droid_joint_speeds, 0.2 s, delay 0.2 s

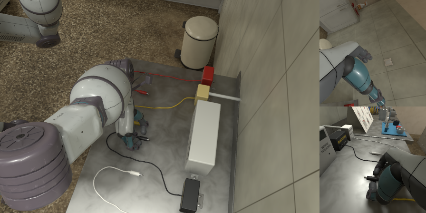R joints 142 20 -124 101 -94 103 22, 744 -143 0, 42 -21 -88, -45 -89 0, 12, tips 25 36 133, 26 81 135, 8 54 93. L joints 66 32 1 144 6 -83 132, 687 302 388, 89 -43 17, -46 -87 19, 119, tips 21 13 152, 30 -130 154, 6 -130 154. Torso joints 284. Camera 729 -507 823, 10 51 -85, 99 -12 4

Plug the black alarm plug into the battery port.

[0.00, 0.00, 0.00, -0.01, 0.00, 0.00, -0.01, 0.95, 0.000, 0.005, 0.000, 0.000, -0.005, 0.000, 0.000, 0.000, 0.000, 0.00, 0.00, 0.00, 0.00, 0.00, 0.00, 0.00, 0.00, 0.000, 0.000, 0.000, 0.000, 0.000, 0.000, 0.000, 0.000, 0.000, 0.000]
